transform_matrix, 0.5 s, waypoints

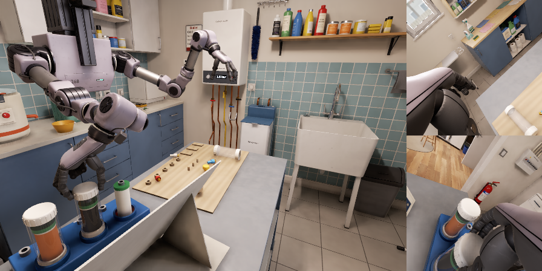R 639 -340 185, 0 0 -100, -41 -91 0, 52, tips 15 10 124, 23 77 125, 5 77 126, -12 42 56, -28 40 51. L 592 424 424, 0 0 -100, -100 0 0, 96, tips 15 12 123, 26 -105 124, 5 -106 125, -16 -106 122, -40 -102 103. Base. Camera 1149 -539 496, -54 77 -33, 82 57 1
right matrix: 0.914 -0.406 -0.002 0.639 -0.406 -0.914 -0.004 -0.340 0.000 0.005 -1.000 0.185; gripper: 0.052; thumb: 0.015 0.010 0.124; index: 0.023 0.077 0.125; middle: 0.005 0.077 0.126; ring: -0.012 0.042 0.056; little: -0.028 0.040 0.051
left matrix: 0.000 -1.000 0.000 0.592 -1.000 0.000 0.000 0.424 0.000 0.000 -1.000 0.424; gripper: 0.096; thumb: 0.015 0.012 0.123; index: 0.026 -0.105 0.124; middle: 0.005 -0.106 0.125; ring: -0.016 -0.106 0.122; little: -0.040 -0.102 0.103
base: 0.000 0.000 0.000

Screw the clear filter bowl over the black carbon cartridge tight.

right matrix: 0.998 0.064 -0.001 0.641 0.064 -0.998 -0.003 -0.338 -0.001 0.003 -1.000 0.184; gripper: 0.064; thumb: 0.015 0.005 0.124; index: 0.024 0.085 0.125; middle: 0.005 0.086 0.126; ring: -0.012 0.042 0.059; little: -0.028 0.039 0.054
left matrix: 0.000 -1.000 0.000 0.592 -1.000 0.000 0.000 0.425 0.000 0.000 -1.000 0.424
